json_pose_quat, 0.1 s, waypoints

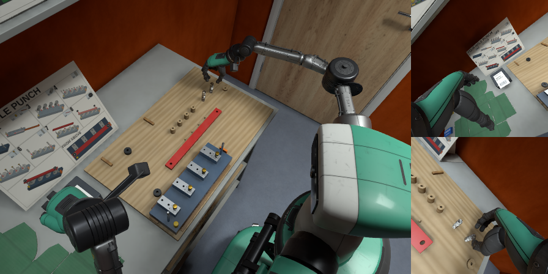R 630 -396 938, 0 1 -100, 97 26 1, 27, tips 15 26 124, 24 68 126, 6 68 125, -10 40 66, -22 39 59. L 491 338 1221, 0 0 -100, -100 0 0, 96, tips 15 12 123, 21 -106 124, 4 -106 125, -13 -107 122, -28 -104 102. Base. Camera 228 393 1813, 25 -50 -83, -83 -55 8
{"right": {"position": [0.630, -0.396, 0.938], "rotation": [0.001, -0.610, -0.793, -0.005], "gripper": 0.027, "thumb": [0.015, 0.026, 0.124], "index": [0.024, 0.068, 0.126], "middle": [0.006, 0.068, 0.125], "ring": [-0.010, 0.040, 0.066], "little": [-0.022, 0.039, 0.059]}, "left": {"position": [0.491, 0.338, 1.221], "rotation": [0.000, 0.707, -0.708, 0.001], "gripper": 0.096, "thumb": [0.015, 0.012, 0.123], "index": [0.021, -0.106, 0.124], "middle": [0.004, -0.106, 0.125], "ring": [-0.013, -0.107, 0.122], "little": [-0.028, -0.104, 0.102]}, "base": [0.000, 0.000, 0.000]}

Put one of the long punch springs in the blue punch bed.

{"right": {"position": [0.632, -0.400, 0.926], "rotation": [-0.001, -0.610, -0.792, -0.004], "index": [0.023, 0.068, 0.125], "little": [-0.021, 0.040, 0.059]}, "left": {"position": [0.491, 0.339, 1.221], "rotation": [0.000, 0.707, -0.707, 0.000]}, "base": [0.001, 0.001, 0.001]}
